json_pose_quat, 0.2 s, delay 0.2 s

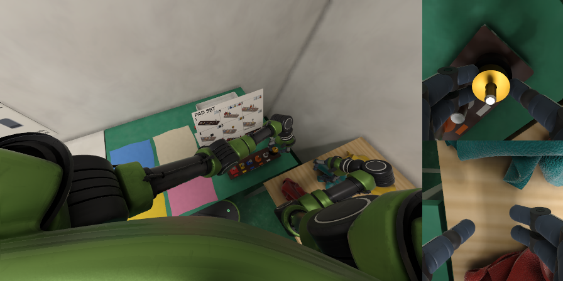R 371 -530 882, 0 0 -100, -78 -62 0, 34, tips 0 -26 145, 12 25 146, -12 25 146. L 486 -320 862, 0 1 -100, -36 -93 -1, 27, tips 0 22 145, 12 -22 146, -12 -21 146. Base. Head 8 62. Camera 97 5 1615, 46 7 -88, 14 -99 0
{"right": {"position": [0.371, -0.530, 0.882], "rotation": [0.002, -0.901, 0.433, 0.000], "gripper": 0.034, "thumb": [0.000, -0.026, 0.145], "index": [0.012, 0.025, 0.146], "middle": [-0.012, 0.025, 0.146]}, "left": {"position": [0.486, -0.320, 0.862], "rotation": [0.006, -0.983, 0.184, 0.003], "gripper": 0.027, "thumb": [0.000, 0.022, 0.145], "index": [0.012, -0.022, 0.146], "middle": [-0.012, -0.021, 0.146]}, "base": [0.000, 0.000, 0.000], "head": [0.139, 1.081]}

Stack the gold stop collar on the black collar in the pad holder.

{"right": {"index": [0.012, 0.026, 0.147]}, "left": {"position": [0.485, -0.320, 0.853], "gripper": 0.012, "thumb": [0.000, 0.011, 0.142], "index": [0.012, -0.011, 0.143], "middle": [-0.012, -0.012, 0.144]}}
